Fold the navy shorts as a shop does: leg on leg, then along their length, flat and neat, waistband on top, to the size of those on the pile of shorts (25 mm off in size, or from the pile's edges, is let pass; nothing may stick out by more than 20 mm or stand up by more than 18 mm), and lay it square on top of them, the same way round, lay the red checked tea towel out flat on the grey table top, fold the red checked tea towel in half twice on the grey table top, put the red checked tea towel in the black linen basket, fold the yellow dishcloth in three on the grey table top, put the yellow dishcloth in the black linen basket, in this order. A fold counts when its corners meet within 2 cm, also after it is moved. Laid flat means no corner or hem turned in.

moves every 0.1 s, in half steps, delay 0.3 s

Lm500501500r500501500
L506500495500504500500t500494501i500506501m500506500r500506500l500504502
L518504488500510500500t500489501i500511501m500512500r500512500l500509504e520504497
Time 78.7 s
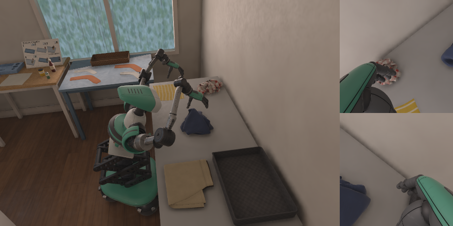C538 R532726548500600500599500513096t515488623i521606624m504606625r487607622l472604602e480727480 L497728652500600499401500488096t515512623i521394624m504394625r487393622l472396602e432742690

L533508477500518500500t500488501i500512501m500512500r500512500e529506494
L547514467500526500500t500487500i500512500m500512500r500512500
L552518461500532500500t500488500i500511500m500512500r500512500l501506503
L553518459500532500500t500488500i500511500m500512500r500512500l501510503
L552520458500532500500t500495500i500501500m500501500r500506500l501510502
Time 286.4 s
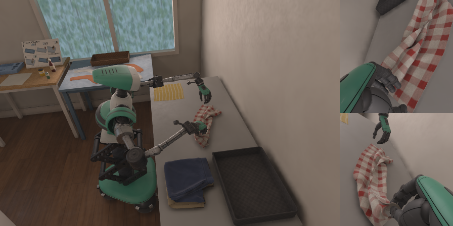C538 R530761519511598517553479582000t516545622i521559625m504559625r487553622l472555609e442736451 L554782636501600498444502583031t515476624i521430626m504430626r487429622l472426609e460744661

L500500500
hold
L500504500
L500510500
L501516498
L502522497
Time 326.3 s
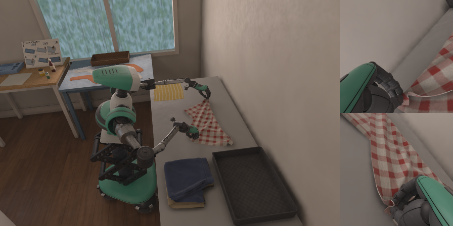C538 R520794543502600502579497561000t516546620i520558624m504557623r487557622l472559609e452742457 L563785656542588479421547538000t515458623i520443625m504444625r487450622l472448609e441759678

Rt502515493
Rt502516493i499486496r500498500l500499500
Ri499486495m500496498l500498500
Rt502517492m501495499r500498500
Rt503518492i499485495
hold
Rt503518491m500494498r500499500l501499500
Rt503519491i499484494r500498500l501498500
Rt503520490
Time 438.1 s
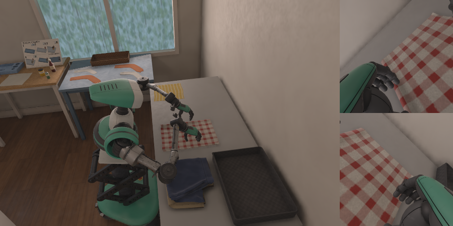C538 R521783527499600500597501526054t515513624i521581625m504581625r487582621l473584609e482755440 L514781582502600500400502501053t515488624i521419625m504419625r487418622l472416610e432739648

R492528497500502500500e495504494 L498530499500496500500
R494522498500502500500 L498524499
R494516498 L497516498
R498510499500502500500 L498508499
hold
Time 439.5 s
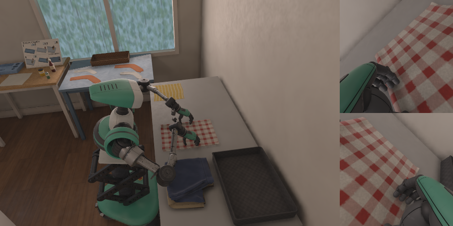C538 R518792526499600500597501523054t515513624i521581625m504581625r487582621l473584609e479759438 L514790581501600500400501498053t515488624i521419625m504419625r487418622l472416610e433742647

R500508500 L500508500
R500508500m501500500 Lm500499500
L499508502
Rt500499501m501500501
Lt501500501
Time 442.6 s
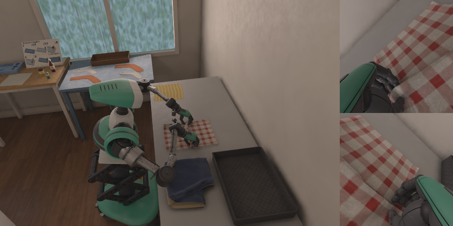C538 R518793526500600500597500523017t516537621i521566624m504571624r487570621l473572610e479759438 L514791581501600500400501498017t517464621i521434624m504430624r487430622l472428610e434742647

Rt499493502r500498500l500498500 Lt499505501i500496501m500498501r500502500l500502500
R500508500500500500500t500501500i500499500r500496500l500496500 Lt500497500i500500501m500500501r500504500l500504500
Rt501511498i500493499m500499500r500496500 L499510502500500500500t501487497i500504499m500503500
Rt502521494i500488498m500496499 Lt502478493i500510498m500505499
R500508500500500500500t502524491i500487496m500494498r500498500l500498500 Lt503475491i500513497m500507498r500502500l500502500
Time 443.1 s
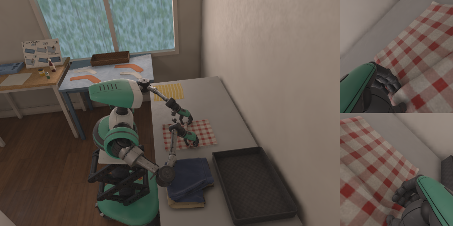C538 R518793527500600500597500523027t515528623i521570625m504570625r487569621l472571610e479759438 L514791581501600500400501498027t515473624i521432625m504429625r488431622l472429609e434742647

Rt502519492i500489497m500494499r500497500l500497500 Li500511497m500506499r500503500l500503500
R498506499500500500500i500490497m500495499r500496500l500496500 L497506500500498500500i499510497m500505499r500503500l500503500
Rt501512495 L499508502t501488495i499511497m500505499r500503500l500503500
R500508500500500500500i499489497m500496500r500497500l500497500 L499508502i499511497r500503500l500503500
Rt500513495m500495500 L499508502502500501500t501489495i500511497m500504499
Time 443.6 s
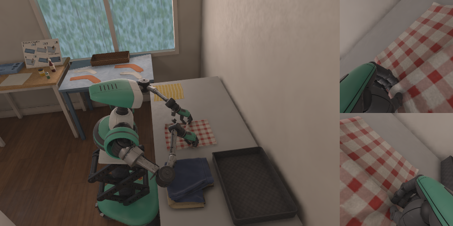C538 R518793527501600500597499523004t517545619i521562623m504565623r487565621l472567610e479760438 L514791581502600500400502498002t517454619i521437624m504435624r487435622l472433609e433743647

R500508500500500500500i499488496r500498500l500498500 Lt501488495i500512497r500502500l500502500
Rt501514494i499487496m501495499r500497500l500498500 L499510502500500500500m500504499r500502500l500502500
Rt501515493m501494498l500498500 Lt501487494i499513496
Ri500486496 Lm501505499r500502500l501502500
R500508500r500498500l500499500
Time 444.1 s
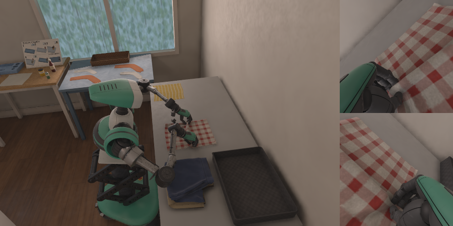C538 R518793527502600501597497523003t517545620i521562624m504564624r487562622l472563610e479760437 L514791581504600500400504498000t518453619i521438624m504438623r487439622l472437609e433743647

hold
R500508500t501516493i499486495r500498500l500499500 L498508503t501486494i500514496
Rm500494498
Lm500505498r500501500l500501500
L499510502t501485493i499515495m500506498
Rt501516492i499485495r500498499l500499500 Lr500501500
Li498516495r500501500l500501500
hold
Rm500494498
R501506498 Lm500506498r500501500l500501500
R501496498498500499500t501517492 L500500503
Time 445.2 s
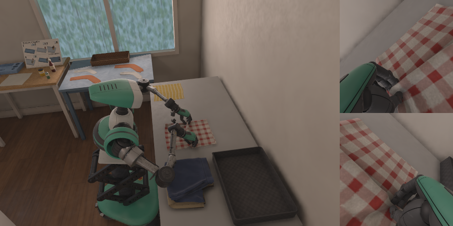C538 R518793527502600501597498523002t517545620i520561625m504563624r487559622l472560610e479760437 L514791581504600500400504498000t517452620i521438625m504439624r488442622l473440609e433743647

R501484498500500497500 L500486503502500501500
R501464498501502496500i500484494m500494498r501498500 L500466503501500498500t501484492i500517494
R501446498502502494500m500494498l500499500 L500448500501500496500m500506498r500501500
R502438501500500493500 L500440500502500494500l500501500
R504440501500500493500t501518492 L503440502500500493500t501483492
R507442500501500491500 L508442503499500492500
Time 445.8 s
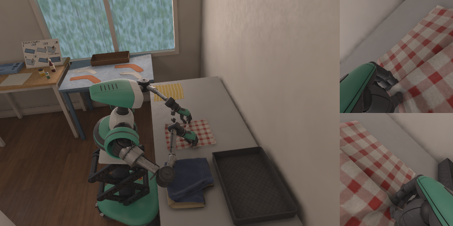C538 R519788527505600501597495523002t517545621i520561625m504562624r487558622l472560610e480758437 L514786581504600500400504498000t518452620i521438625m504440624r488443622l473441609e433741648

R512442501501500491500e510474502 L512444501500500490500i498517494
R514442500501500491500t501518491i500483494m501493497r500498500l500499500e512472504 L516444502501500491500i498518494m501507497r500501500
R519442501502500490500 L518444503501500491500t501483491
R520446502502500490500i499482494 L520448502500500490500l500501500
R522446503502500490500 L525446503501500488500t501482491i500519493e510482497
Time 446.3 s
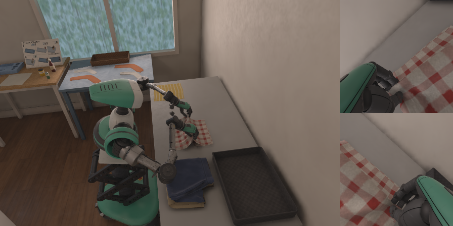C538 R521773527511599502597488523001t517546621i521562625m504562625r488558622l472559609e482753438 L515772582511599500401511498000t518452621i521438626m504440625r488444622l473442609e432738648

R525448503502500490500 L527448504501500488500
R529450501502500487500m500493497r500498499 L528450502499500487500
R533454501502500487500t501519490i500482493 L532454503499500487500r500501500
R537456504502500487500m500493497l501499500 L537458504499500487500
R540458506504500488500 L540460506500500486500
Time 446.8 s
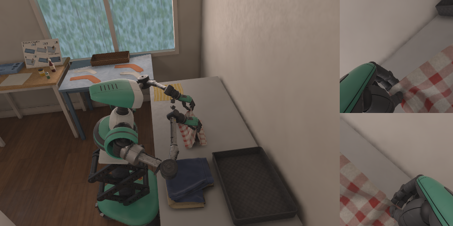C538 R527759528521598505595479522001t517546621i520562626m505561625r488557622l472558609e485748440 L522758582521598501402521498000t518452621i522438626m505441625r488445622l473443609e435734647

R543460506504500488500 L543462506500500486500
R544462504504500488500t501519491e505482506 L544464504501500488500
R547466503502500487500 L545466505501498488500
R548468505502500487500m500492497 L548468505499500487500
R547472506504500488500 L549472507499500487500
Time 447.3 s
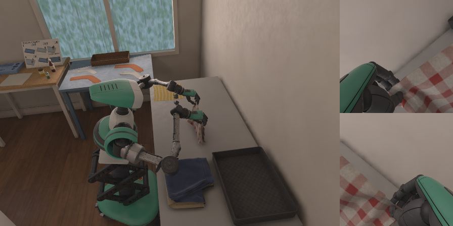C538 R537747529531595507592468522001t518546621i522562626m505561625r488556622l473557609e487744443 L532746584532595501405532498000t518452621i523438626m505441625r488446622l473443609e439733645

R541478504502500490500 L541478507500500490500
R530484502503500492500i498481493 L529484504500500493500
R516492502 L514492500
R504496501t501519490i499481493 L504496501
Rr500498500
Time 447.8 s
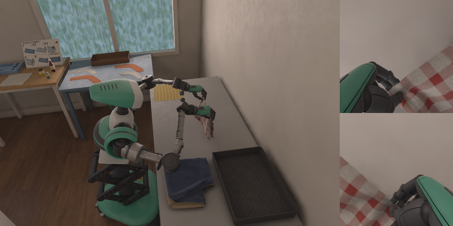C538 R551739531541591509588458521001t518546621i522562626m504561625r487556622l473557609e488741446 L545738585541591501409541498000t518452621i523438626m505441625r488446622l473443609e446732642

hold
hold
hold
hold
hold
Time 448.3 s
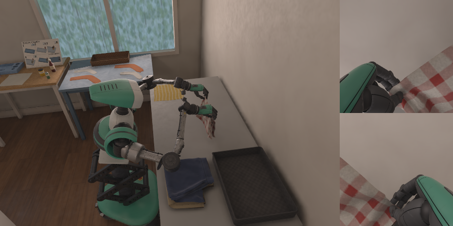C538 R552738531542590510588457521000t518546621i521562626m504561625r487555622l473557609e488741446 L547737586543590501410543498000t518452621i523438626m505441625r488446622l473443609e446732641

hold
hold
hold
hold
hold
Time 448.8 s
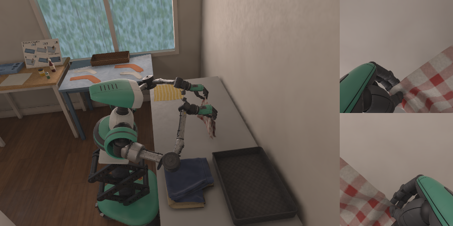C538 R552738531542590510588457521000t518546621i521562626m504561625r487555622l473557609e488741446 L547738586543590501410543498000t518452621i523438626m505441625r488446622l473443609e446732641

hold
hold
hold
hold
hold
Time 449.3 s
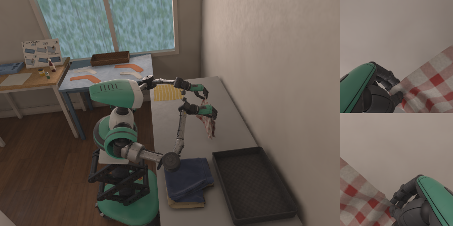C538 R552738531542590510588457521000t518546621i521562626m504561625r487555622l473557609e488741446 L547738586543590501410543498000t518452621i523438626m505441625r488446622l473443609e446732641

hold
hold
hold
hold
hold
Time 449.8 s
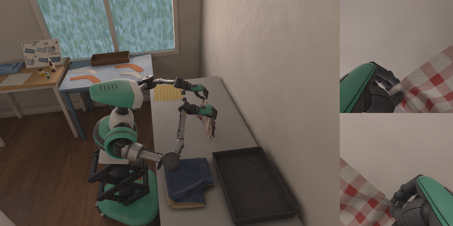C538 R552738531542590510588457521000t518546621i521562626m504561625r487555622l473557609e488741446 L547738586543590501410543498000t518452621i523438626m505441625r488446622l473443609e446732641

hold
hold
hold
hold
hold
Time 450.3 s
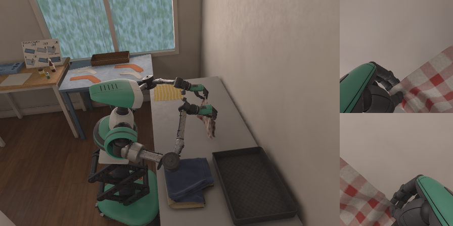C538 R552738531542590510588457521000t518546621i521562626m504561625r487555622l473557609e488741446 L547738586543590501410543498000t518452621i523438626m505441625r488446622l473443609e446732641

hold
hold
hold
hold
R509498501 L509500501501500498500e500494500
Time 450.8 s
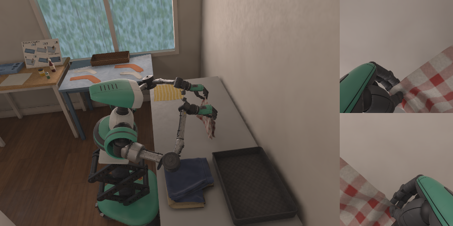C538 R552738531542590510588457521000t518546621i521562626m504561625r487555622l473557609e488741446 L547738586543590501410543498000t518452621i523438626m505441625r488446622l473443609e446732641

R520498502500500497500 L520500502
R532500503501500496500 L535500503500500497500
R542502503501502496500 L544502504499500494500
R548502505501502496500 L548502505500500493500
R547502506502500494500e505496513 L547502506500500493500
R544506504503500492500 L544504504500500493500
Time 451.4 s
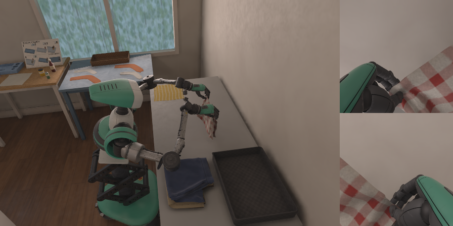C538 R556738531543590510587455521000t518546621i521562626m504561625r487555622l473557609e489741447 L551738586544590501410544498000t518452621i523438626m505441625r488446622l473443609e448732640

R539512503503500492500 L541510504500500490500
R528526502502500494500 L528524502
R513540502 L513538502
R496544499 L496544499
R484542498 L482544497e484512513
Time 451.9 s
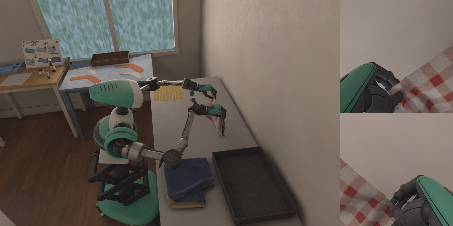C538 R569740533548587511585451520000t518546621i521562626m504561625r487555622l473557609e490741451 L564739587549587501413549498000t518452621i523438626m505441625r488446622l473443609e453734636

R475538497 L473538496
R471538496 L468536497
R469538495499500502500e489514480 L468538497500500503500
R468538497499500504500 L468538497
R466536496 L466534496
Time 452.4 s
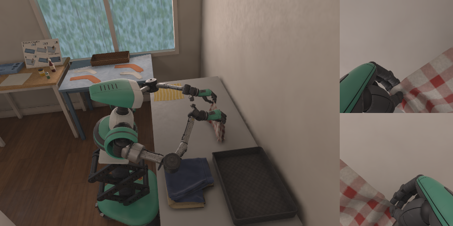C538 R568751533549586511584450520000t518546621i521562626m504561625r487555622l473557609e488747449 L562750587550586501414550498000t518452621i523438626m505441625r488446622l473443609e450738638

R466534496 L465534495499500502500
R465534495499500502500 L465532497499500504500
R463532496 L463534496
R463534496499500504500 L463532496
R465532495 L463532496
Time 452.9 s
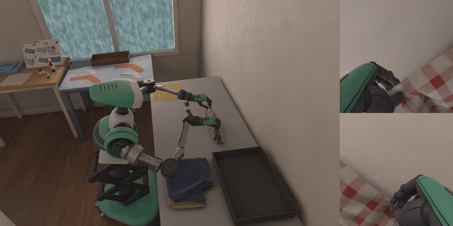C538 R559761532548587511585451520000t518546621i521562626m504561625r487555622l473557609e485752444 L554760586549587501413549498000t518452621i523438626m505441625r488446622l473443609e444742641

R463532496 L463532496500500503500
R463530496499500502500e490508486 L463532496499500504500
R463530496498500503500 L462530495
R463530496 L462528495e478500511
R462530495500500503500 L462528495500500503500
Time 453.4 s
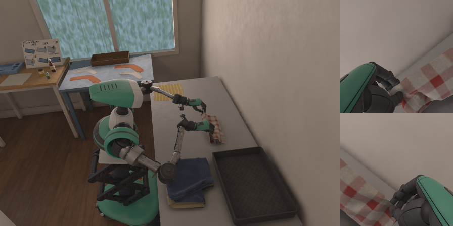C538 R548771530546588511586453520000t518546621i521562626m504561625r487555622l473557609e481757439 L543770585547588501412547498000t518452621i523438626m505441625r488446622l473443609e437745645

R462530495499500504500 L462528495
R462530495 L462530495499500504500
R462530495 L461530497
R462530495500500503500 L461528497500500503500
R461528497499500504500 L460528494500500503500
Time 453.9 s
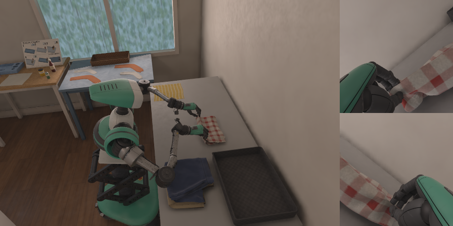C538 R539778529544589510587455520000t518546621i521562626m504561625r487555622l473557609e478759436 L534777584546589501411546498000t518452621i523438626m505441625r488446622l473443609e433745647

R461526497e491506491 L460526494499500504500
R462526495498500503500 L462526495
R469522495499500502500 L468522497
R477516498 L477514498
R487508498 L488508499
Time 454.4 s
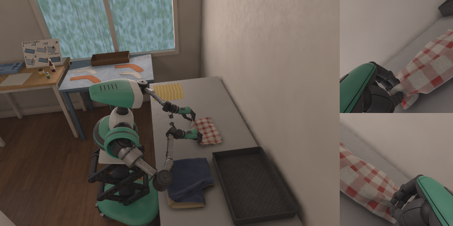C538 R528786528542590510588457520000t518546621i521562626m504561625r487555622l473557609e474763433 L523785582543590501410543498000t518452621i523438626m505441625r488446622l473443609e426747649

L496502499
R500500500
hold
L500500500m500507497
L496494499t499487494i498515495m500504498r500497500l500498501
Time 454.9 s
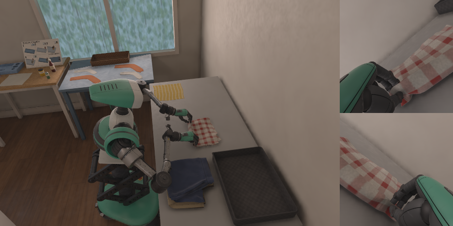C538 R524789527542590509588457521000t518546621i521562626m504561625r487555622l473557609e473764432 L518788582543590501410543498000t518452621i523438626m505441625r488446622l473443609e424747649

L488486499500502503500t498498499i498510497m500503499l500498500
L484472501501508508500t497515503i498499499m500496500r500492500l500493500
L489458502501514513500t497524503i499491499m500489500r500488500l499488500
L497450500501518513500t497530502i499483499m499485500r500484500l500485500
L508450499501522513500t499518500i500488500l500487500
